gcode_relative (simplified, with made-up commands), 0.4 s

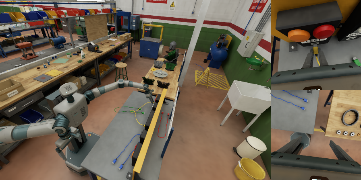R 456 -381 364, 0 0 -100, 0 -100 0, 128. L 784 656 72, 50 0 -87, 0 -100 0, 21. Base. Camera 978 -636 1210, -27 76 -59, 93 37 5

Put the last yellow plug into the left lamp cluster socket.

T1 G91 G1 X-0.3 Y0.1 Z0.1
T2 G91 G1 X12.6 Y-0.2 Z0.2 A0.0 B0.0 C0.0 S0.0
